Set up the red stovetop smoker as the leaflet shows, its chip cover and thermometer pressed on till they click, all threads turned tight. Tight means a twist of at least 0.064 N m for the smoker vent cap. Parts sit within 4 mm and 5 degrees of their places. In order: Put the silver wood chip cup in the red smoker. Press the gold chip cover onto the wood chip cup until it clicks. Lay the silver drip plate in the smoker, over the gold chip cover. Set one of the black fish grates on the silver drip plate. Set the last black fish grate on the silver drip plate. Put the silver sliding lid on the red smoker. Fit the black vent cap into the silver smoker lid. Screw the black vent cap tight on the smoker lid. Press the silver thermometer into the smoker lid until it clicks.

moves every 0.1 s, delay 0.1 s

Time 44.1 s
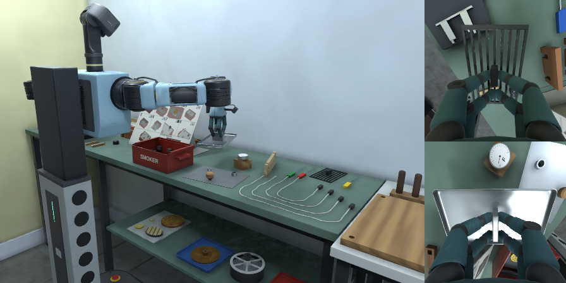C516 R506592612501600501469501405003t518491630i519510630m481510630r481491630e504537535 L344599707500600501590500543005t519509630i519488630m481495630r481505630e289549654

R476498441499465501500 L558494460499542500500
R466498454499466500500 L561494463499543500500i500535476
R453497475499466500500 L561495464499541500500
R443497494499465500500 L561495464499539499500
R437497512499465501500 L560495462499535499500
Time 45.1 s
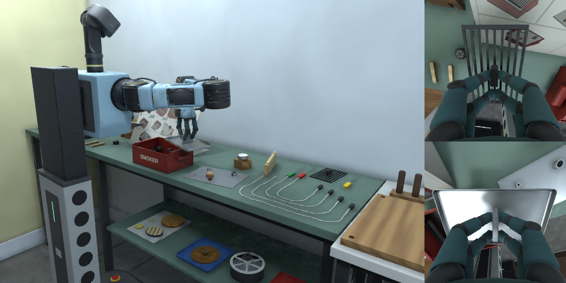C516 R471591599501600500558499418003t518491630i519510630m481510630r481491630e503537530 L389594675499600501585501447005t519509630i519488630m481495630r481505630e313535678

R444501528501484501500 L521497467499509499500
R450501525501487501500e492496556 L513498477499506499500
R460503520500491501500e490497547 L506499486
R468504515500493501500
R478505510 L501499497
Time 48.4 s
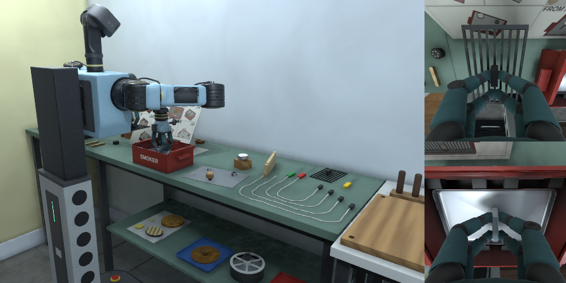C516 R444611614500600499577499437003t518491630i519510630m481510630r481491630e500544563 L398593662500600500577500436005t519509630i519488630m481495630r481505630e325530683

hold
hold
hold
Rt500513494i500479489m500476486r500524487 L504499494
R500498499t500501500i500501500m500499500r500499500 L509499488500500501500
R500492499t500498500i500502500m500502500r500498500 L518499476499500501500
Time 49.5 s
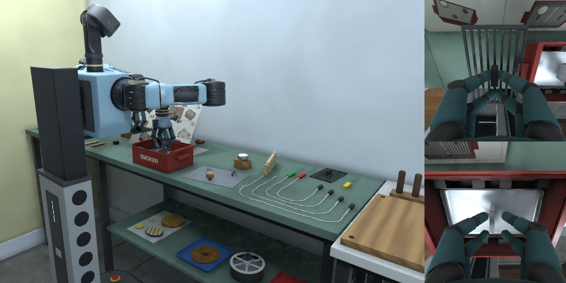C516 R446604613500600500577499437023t518480630i519519631m481519631r481481631e500541561 L410593647496600497577501436005t519509630i519488630m481495630r481505630e344525686

R549472466 L540499448495500502500e566494489
R553473463 L537500451495500502500e561497485
R549477465 L532501457
R542480471 L528502463497500501500
R531486478 L522503471
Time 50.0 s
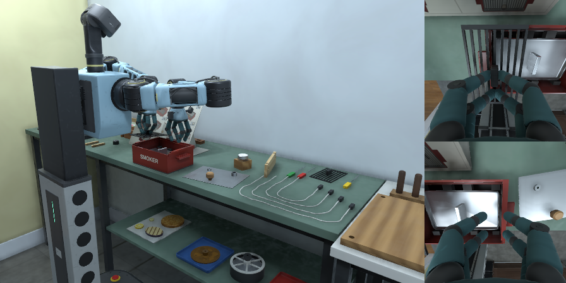C516 R466593599500600500577500437026t518479631i519521631m481521631r481479631e504537536 L425593627492599491577501436005t519510630i519488630m481495630r481505630e370523681

R521490486 L517504478
R511495492 L510506486
L505506492
hold
hold
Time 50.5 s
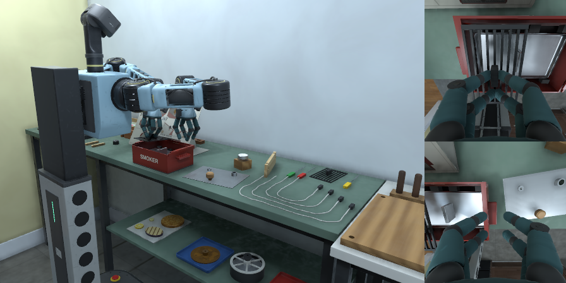C516 R473590594500600500577500437026t518479631i519521631m481521631r481479631e502537524 L431595619492599490577500436005t519510630i519488630m481495630r481505630e381524676

L499500500
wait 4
R497499501 L497499501
hold
hold
hold
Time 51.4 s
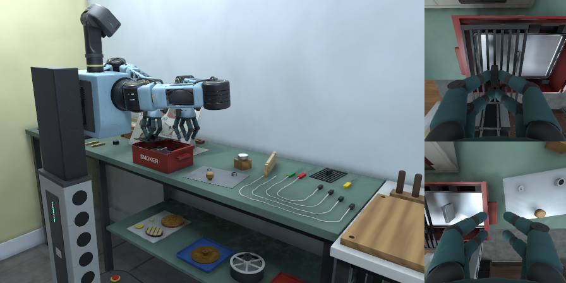C516 R473590595500600499577499437026t518479631i519521631m481521631r481479631e502537525 L431596620492599490577500436005t519510630i519488630m481495630r481505630e381525677

hold
L499503500499499500500
L498506500
L498511500
L498513500
L499513500
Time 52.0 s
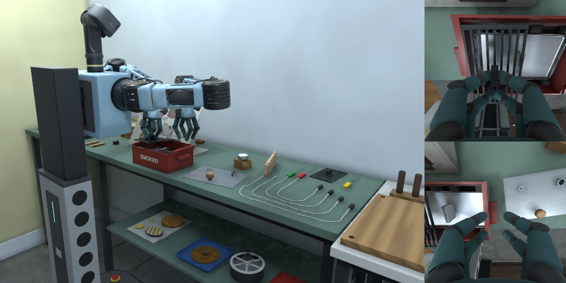C516 R472590595500600499577499437026t518479631i519521631m481521631r481479631e502537525 L431597620492599489577499437005t519510630i519488630m481495630r481505630e381526677

L501513502501500499500
L500513501502500498500
L499515500503500497500
L498516499505500496500
L497516498506500495500
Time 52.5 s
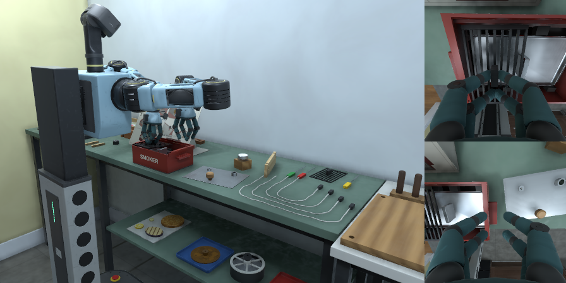C516 R472590595500600499577499437026t518479631i519521631m481521631r481479631e502537525 L431604620494599491577499437005t519510630i519488630m481495630r481505630e382528677

L496514497506500495500
L497512497505500495500
L497509498504500496500
L498506499
hold
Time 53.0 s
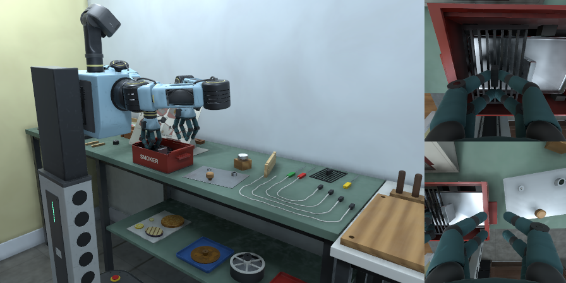C516 R472590595500600499577499437026t518479631i519521631m481521631r481479631e502537525 L431609620500600498577499437005t519510630i519488630m481495630r481505630e384528675

hold
hold
R499499500500502500500t500494500i500505500m500506500r500495500 Lt500483492i500529482m500525483r500475483
R499499500500505500500t500493500i500506500m500507500r500494500 L499498500t500494497i500511495m500509495r500491495
R499499500500509500500 L499494500t500501500i500499500m500499500r500501500
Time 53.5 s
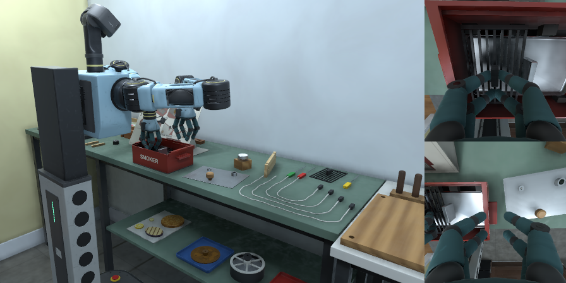C516 R472590595500600499577499436031t518476631i519523631m481523631r481477631e502537525 L430610619501600499577499436006t519510630i519488630m481495630r481505630e385528675

R499499500500511500500i500503500r500497500 L499487500t500503500i500497500m500497500r500503500
R498499500500510500500e500496500 L498473500t500504500i500495500m500495500r500504500e495483498
R498499500500508500500 L499461500t500510500i500489500m500487500r500512500e492480499
L498456500501500500500t500508501i500491501r500512501
L499459500i500497501
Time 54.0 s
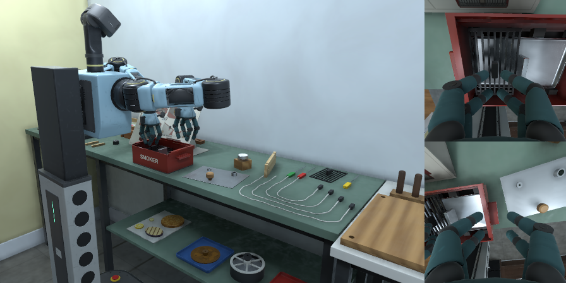C516 R472590595500600499568500426039t518472631i519527631m481528631r481473631e502536525 L431599620501600499577499437026t519520631i519478630m481484631r481516631e382522675

L498468500t500501500m500495500r500505500
L499478500
L499488500
Lr500501500
hold
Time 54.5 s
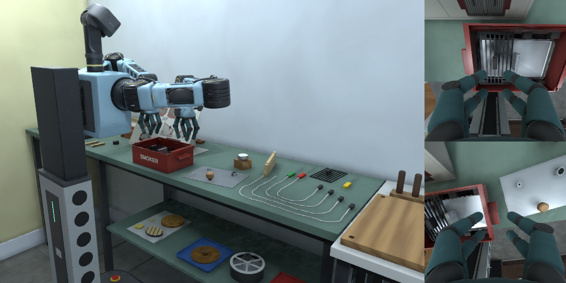C516 R472590595500600499567500426039t518472631i519527631m481528631r481473631e502536525 L431590620501600500577499437026t519521631i519479631m481479631r481521631e380519675

hold
hold
B502495500
B506487500
L500499499 B511477500
B516468499
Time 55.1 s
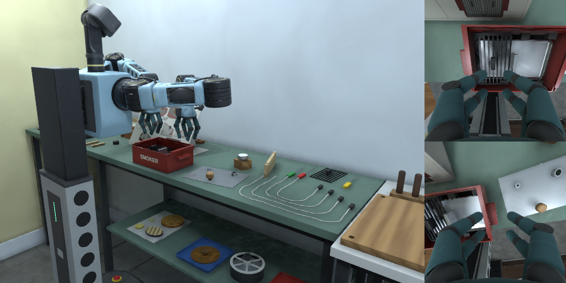C516 R475590594500600499567499426039t518472631i519527631m481528631r481473631e504536524 L433590619501600500577499437026t519521631i519479631m481479631r481521631e382519674

B520460499
L502500498 B524452499
B527446500
B529441500
B530438499
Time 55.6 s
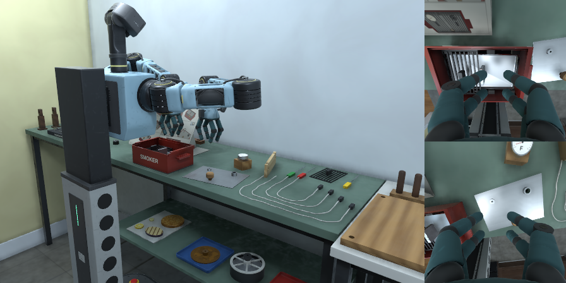C516 R500590587500600499567499426039t518472631i519527631m481528631r481473631e527536518 L458590612501600500577499436026t519521631i519479631m481479631r481521631e405519668

B531435499
B532435499
B532436499
B530439499
B528442500
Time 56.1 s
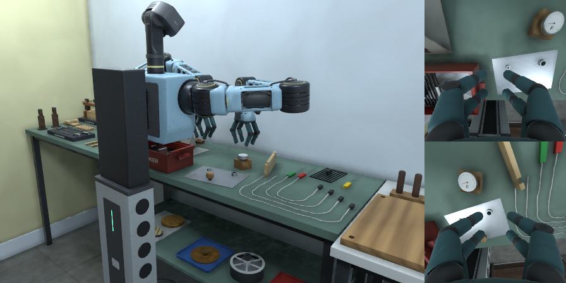C516 R536590576500600499567500426039t518472631i519527631m481528631r481473631e562536507 L494590601500600500577500436026t519521631i519479631m481479631r481521631e440519658

B526448500
B523454499
B519462499
B514470500
R497499500 B510480500
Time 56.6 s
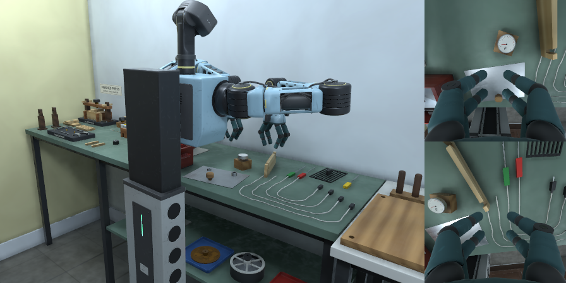C516 R562590568500600499567500426039t518472631i519527631m481528631r481473631e589536499 L520590594500600500577500436026t519521631i519479631m481479631r481521631e468519650

B505489500
hold
hold
hold
hold
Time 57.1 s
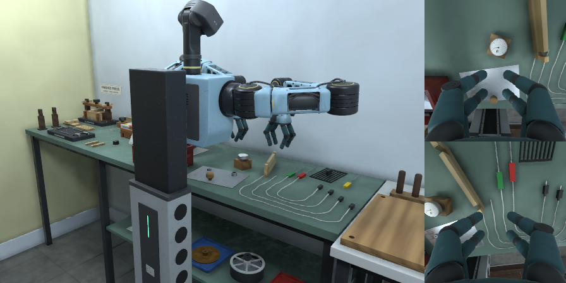C516 R565590567500600499567499426039t518472631i519527631m481528631r481473631e595536497 L523590592501600500577499436026t519521631i519479631m481479631r481521631e474519648

hold
R507502501
R514504503
R530508506
R545511509
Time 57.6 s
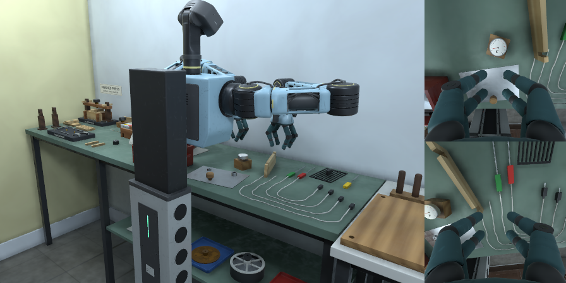C516 R570591568500600499567500426039t518472631i519527631m481528631r481473631e595537496 L524590592500600500577499436026t519521631i519479631m481479631r481521631e474519648

R558515511
R564517512
R567517512501500499500
R567517512
R566518512
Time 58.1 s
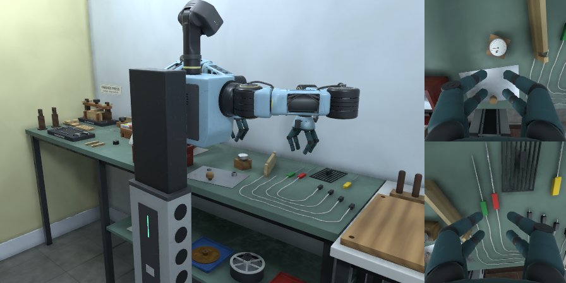C516 R595598572499600500567501426039t518472631i519527631m481528631r481473631e595539496 L524590592500600500577499436026t519521631i519479631m481479631r481521631e474519648

R563519511
R554522510e504504518
R544525508e503503518
R529527506e502504516
R518526504e501506511
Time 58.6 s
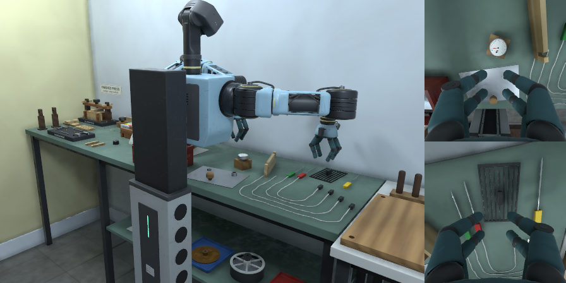C516 R617608576499600500567501426039t518472631i519527631m481528631r481473631e596541503 L524590592500600500577500436026t519521631i519479631m481479631r481521631e474519648

R508521502e500507506
R502515501
hold
hold
hold
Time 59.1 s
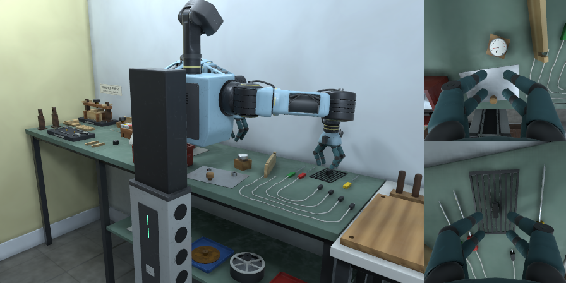C516 R619614576500600500567500426039t518472631i519527631m481528631r481473631e596543505 L524590592500600500577499436026t519521631i519479631m481479631r481521631e474518648

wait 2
R499506500500498500500t500506500i500495500m500495500r500505500
R500512500
R500516501500497500500t500506500m500495500r500505500
R500516501500497500500t500506500i500495500m500495500r500505500
R500514501t500506500i500495500m500495500r500505500
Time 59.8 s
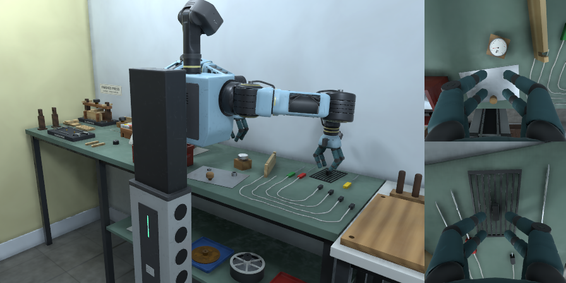C516 R619617577500600500569500427028t518479631i519523631m481523631r481478631e596545506 L524590592500600500577500436026t519521631i519479631m481479631r481521631e474518648

R499512500t500506500m500495500r500505500
R499510499t500506500i500495500m500495500r500505500
R499507499t500506500i500496500m500495500r500505500
Rt500506500i500496500m500495500r500505500
Rt500506500i500496500m500495500r500505500
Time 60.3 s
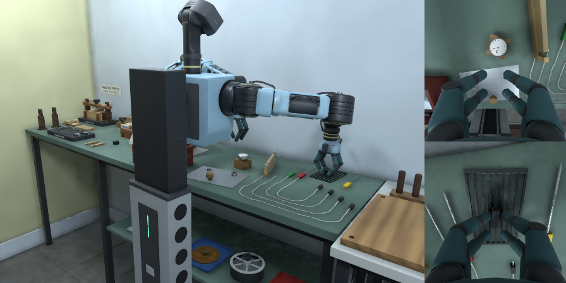C516 R619622577499600500570500428013t518487631i519517631m481516631r481484631e596546507 L524590592500600500577499436026t519521631i519479631m481479631r481521631e474518648

Rt500500499i500495500m500495500r500505500
Rt500499499i500501500m500495500r500505500
Rm500495500r500505500
Ri500501500m500495500r500505500
Rm500495500r500505500
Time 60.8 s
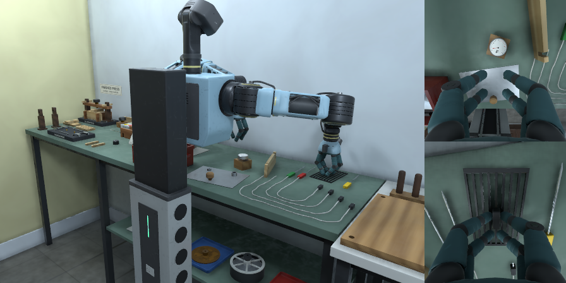C516 R620622577500600500570500428011t518489631i519516631m481508631r481492631e596546507 L524590592500600500577500436026t519521631i519479631m481479631r481521631e474518648

Rt500509496i500485494m500487493r500513493
Rt500519491i500470485m500474483r500526483
Rt500525485i500462475m500466473r500534472
Ri500464476r500533474
Rt500523486m500467475
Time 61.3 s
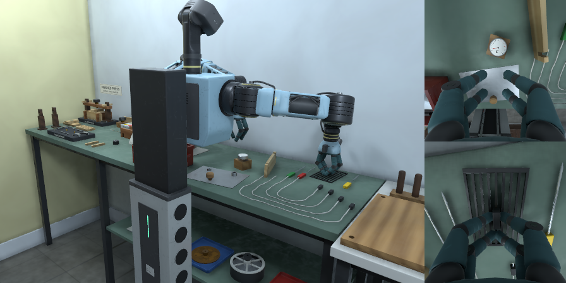C516 R620623577500600500570500428005t518491630i519513631m481505630r481495630e596546507 L524590592500600500577500436026t519521631i519479631m481479631r481521631e474518648

hold
hold
R498498500
hold
hold
hold
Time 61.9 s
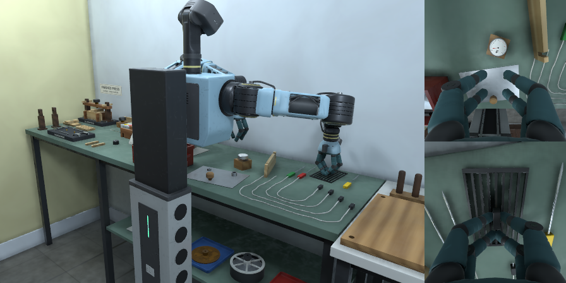C516 R619622577500600500570500428005t518492630i519513631m481505630r481496630e596546507 L524590592500600500577500436026t519521631i519479631m481479631r481521631e474518648

R499492500
R498483500
R493467499
R486454497
R472448494500499500500
R459450492500498500500
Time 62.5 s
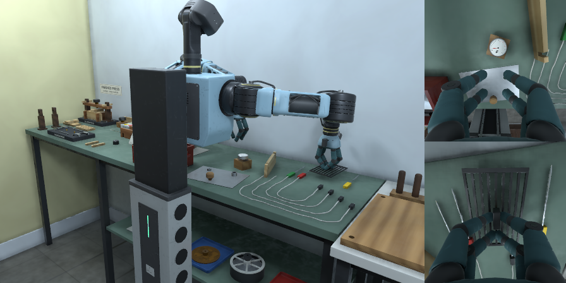C516 R617612576500600500570500428005t518492630i519513631m481505630r481496630e596542503 L524590592500600500577500436026t519521631i519479631m481479631r481521631e474518648

R446460489499497500500
R438469487499496500500
R433478486499495501500
R431483486499495501500
R430487486499495501500e498494495
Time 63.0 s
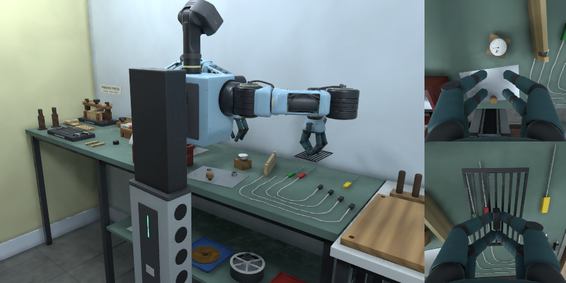C516 R595598572501600500573500432005t518492630i519513631m481505630r481496630e595539495 L524590592500600500577499436026t519521631i519479631m481479631r481521631e474518648

R432489486499496501500
R439490487500496501500
R448491489
R461493492
R473495494499499501500
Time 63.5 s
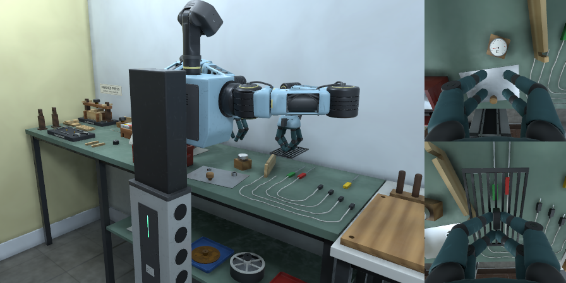C516 R571594568501600500577500436005t518492630i519513631m481505630r481496630e594538495 L524590592500600500577500436026t519521631i519479631m481479631r481521631e474519648

R485497497
R492499498
hold
hold
hold
